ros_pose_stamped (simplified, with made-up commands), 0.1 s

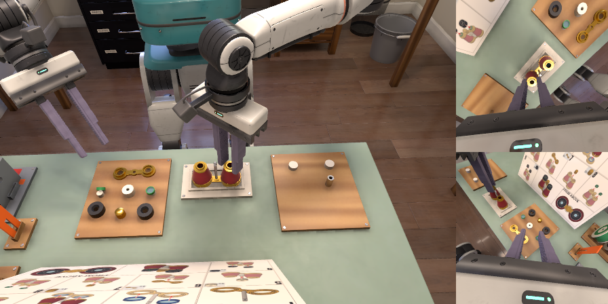R 464 -209 117, 49 38 -79, 62 -79 0, 35. L 504 57 67, 0 0 -100, -71 -71 0, 25. Base. Camera 890 24 559, -64 5 -76, 11 99 -3
right_pose: {position: {x: 0.4642, y: -0.2090, z: 0.1169}, orientation: {x: -0.893, y: -0.309, z: -0.309, w: 0.106}}
right_gripper: {position: 0.0352}
left_pose: {position: {x: 0.5042, y: 0.0568, z: 0.0675}, orientation: {x: 0.924, y: -0.383, z: -0.001, w: 0.002}}
left_gripper: {position: 0.0254}
base: {forward: 0.0000, left: 0.0000, turn_left: 0.000}

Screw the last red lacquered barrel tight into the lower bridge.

right_pose: {position: {x: 0.4642, y: -0.2090, z: 0.1170}, orientation: {x: -0.893, y: -0.309, z: -0.309, w: 0.106}}
left_pose: {position: {x: 0.5041, y: 0.0569, z: 0.0674}, orientation: {x: 0.985, y: -0.170, z: -0.001, w: 0.002}}
